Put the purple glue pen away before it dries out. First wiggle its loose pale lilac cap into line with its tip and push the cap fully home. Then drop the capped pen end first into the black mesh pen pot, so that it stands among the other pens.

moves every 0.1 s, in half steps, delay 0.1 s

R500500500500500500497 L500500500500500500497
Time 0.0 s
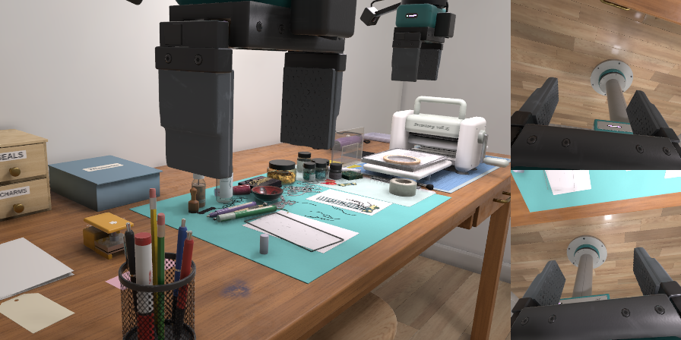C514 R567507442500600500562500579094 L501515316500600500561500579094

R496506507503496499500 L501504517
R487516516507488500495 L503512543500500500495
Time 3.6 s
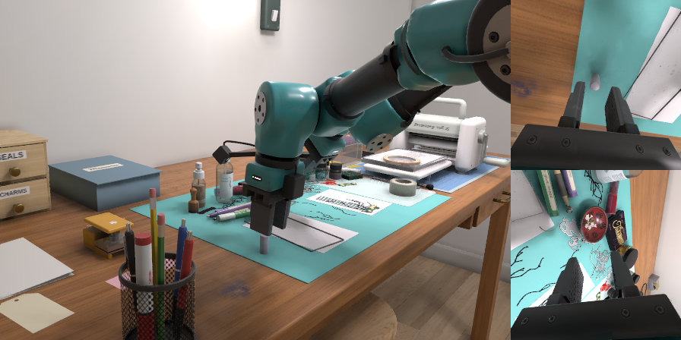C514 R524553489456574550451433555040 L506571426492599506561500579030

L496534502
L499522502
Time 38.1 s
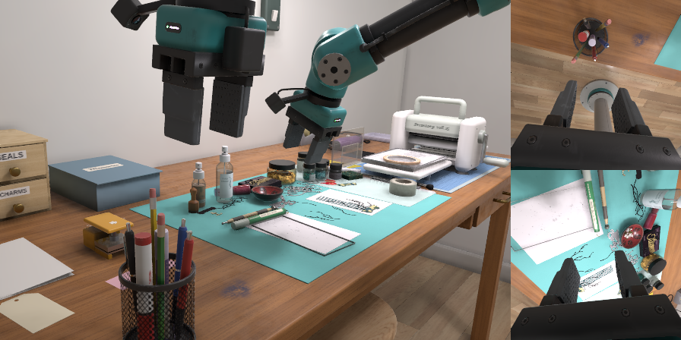C514 R524544465476594526436465569050 L488520358492599507561500579050

done
